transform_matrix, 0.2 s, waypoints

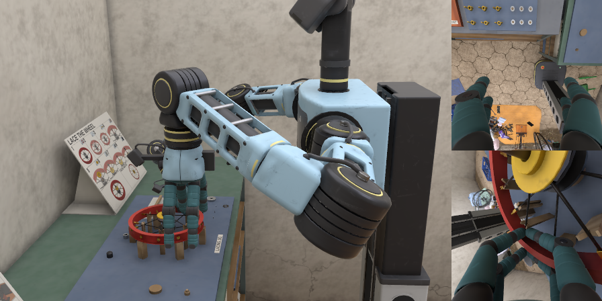R 406 -241 86, -58 43 -69, 53 -44 -72, 0, tips 18 -8 129, 19 6 129, -19 7 130, -19 -7 129. L 331 339 334, 0 0 -100, 0 -100 0, 112, tips 19 66 131, 19 -66 131, -19 -66 131, -19 66 131. Base. Camera 201 1058 683, 8 -95 -30, -100 -8 -2
right matrix: 0.621 0.533 -0.575 0.406 0.784 -0.444 0.434 -0.241 -0.024 -0.720 -0.693 0.086; gripper: 0.000; thumb: 0.018 -0.008 0.129; index: 0.019 0.006 0.129; middle: -0.019 0.007 0.130; ring: -0.019 -0.007 0.129
left matrix: 1.000 0.000 -0.002 0.331 0.000 -1.000 0.002 0.339 -0.002 -0.002 -1.000 0.334; gripper: 0.112; thumb: 0.019 0.066 0.131; index: 0.019 -0.066 0.131; middle: -0.019 -0.066 0.131; ring: -0.019 0.066 0.131
base: 0.000 0.000 0.000

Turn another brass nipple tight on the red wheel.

right matrix: 0.658 0.549 -0.516 0.404 0.747 -0.559 0.359 -0.238 -0.092 -0.621 -0.778 0.086; thumb: 0.019 -0.006 0.129; index: 0.018 0.005 0.129; middle: -0.019 0.003 0.128; ring: -0.019 -0.003 0.128
left matrix: 1.000 0.000 -0.002 0.331 0.000 -1.000 0.001 0.340 -0.002 -0.001 -1.000 0.334
